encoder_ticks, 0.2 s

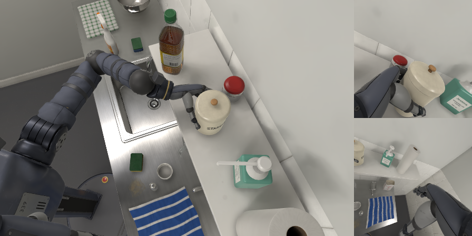R joints 155 6 -90 75 117 -99 71, 369 59 734, 0 0 -100, 100 0 0, 96, tips 15 -12 123, 21 106 124, 4 106 125, -13 107 122, -28 104 102. L joints -15 78 43 122 55 -59 111, 529 438 545, 78 -47 -41, -52 -86 -1, 89, tips 15 5 125, 21 -101 125, 4 -98 125, -12 -97 122, -27 -93 108. Torso joints 868. Camera 534 146 1176, -14 36 -92, 95 33 -1
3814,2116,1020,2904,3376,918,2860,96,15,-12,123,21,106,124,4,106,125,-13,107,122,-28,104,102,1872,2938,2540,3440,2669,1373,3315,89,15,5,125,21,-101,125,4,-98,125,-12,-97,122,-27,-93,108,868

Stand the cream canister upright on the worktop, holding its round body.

3813,2116,1020,2903,3375,918,2860,96,15,-12,123,21,106,124,4,106,125,-13,107,122,-28,104,102,1873,2942,2539,3438,2672,1373,3316,74,15,-25,126,21,-86,128,4,-81,124,-12,-90,122,-28,-95,107,868
